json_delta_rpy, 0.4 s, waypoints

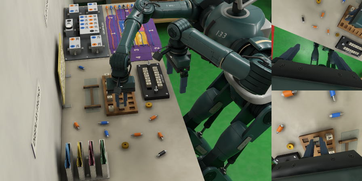R 527 28 48, 0 -1 -100, 98 -18 0, 19. L 361 188 239, 0 0 -100, 0 -100 0, 110. Base. Camera 830 1209 1083, -23 -75 -62, -95 31 -2

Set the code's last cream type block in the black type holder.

{"right": {"position": {"x": -47.7, "y": -26.4, "z": 46.0}, "grip": 0.00}, "left": {"position": {"x": -0.2, "y": 0.0, "z": 0.3}}, "base": {"forward": -0.2, "left": -0.1, "turn_left": 0.0}}
